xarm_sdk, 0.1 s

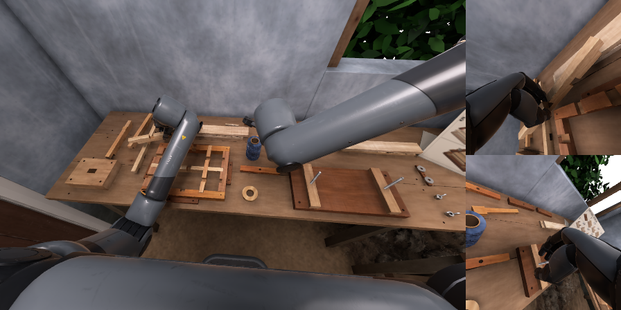R 424 -153 162, -15 -13 -98, 65 -76 1, 26, tips 17 26 123, 25 68 124, 6 68 125, -13 40 67. L 563 306 91, -12 39 -91, -94 -34 -2, 11, tips 17 -33 123, 25 -60 125, 6 -60 124, -13 -42 57. Base. Head 4 54. Camera 123 5 582, 59 4 -81, 7 -100 0
right.set_servo_cartesian([423.5, -152.7, 162.1, 179.6, 11.6, 40.4])
right.set_gripper_position(229)
right.move_thumb(16.6, 25.8, 123.3)
right.move_index(25.4, 68.1, 124.5)
right.move_middle(5.6, 68.2, 124.8)
right.move_ring(-13.1, 40.2, 66.5)
left.set_servo_cartesian([563.3, 306.0, 91.5, -178.9, 23.9, -69.6])
left.set_gripper_position(95)
left.move_thumb(16.7, -32.6, 123.1)
left.move_index(24.6, -59.7, 124.6)
left.move_middle(5.6, -59.9, 124.5)
left.move_ring(-13.5, -41.9, 56.7)
base.move(0.0, 0.0, 0.0)
head.move(4.0, 54.0)

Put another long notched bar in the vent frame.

right.set_servo_cartesian([423.3, -152.8, 161.8, 179.6, 11.6, 40.4])
right.move_thumb(16.5, 25.8, 123.4)
right.move_index(25.7, 68.6, 124.6)
right.move_middle(5.6, 67.9, 124.8)
right.move_ring(-13.2, 40.2, 66.6)
left.set_servo_cartesian([534.1, 256.6, 87.6, -179.2, 23.9, -79.2])
left.set_gripper_position(0)
left.move_thumb(18.7, -49.6, 117.4)
left.move_index(23.6, -49.6, 120.9)
left.move_middle(5.6, -51.1, 120.6)
left.move_ring(-13.2, -41.1, 57.2)
base.move(0.1, 0.0, 0.0)
head.move(4.1, 53.9)
